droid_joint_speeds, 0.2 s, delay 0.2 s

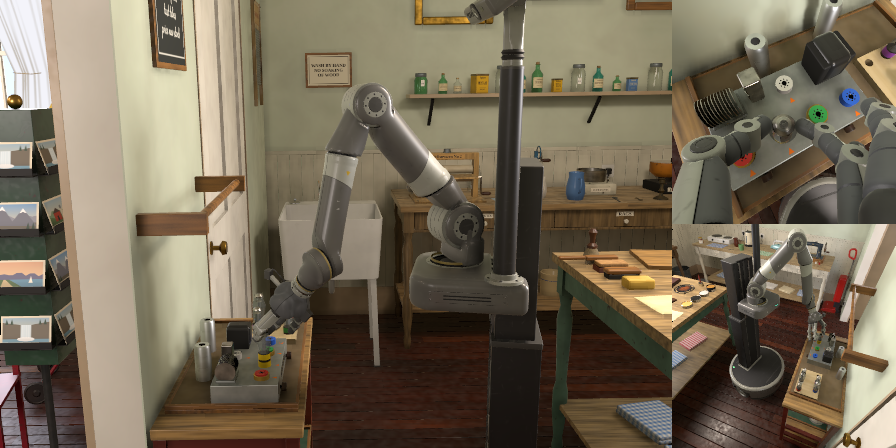R joints -28 33 5 134 77 -42 81, 542 144 918, 62 -20 -76, -31 -95 0, 27, tips 0 -27 175, 30 96 176, 0 24 178, -30 96 176. Torso joints 811. Base. Camera 15 1673 1540, 21 -96 -20, -98 -21 -1

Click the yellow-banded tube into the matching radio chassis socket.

[0.20, -0.34, -0.14, 0.17, -0.04, 0.16, -0.21, 0.72, 0.000, -0.022, 0.000, 0.000, 0.083, -0.050, 0.000, 0.023, -0.002, 0.000, 0.083, -0.050, -0.001, 0.000, 0.000, 0.00]
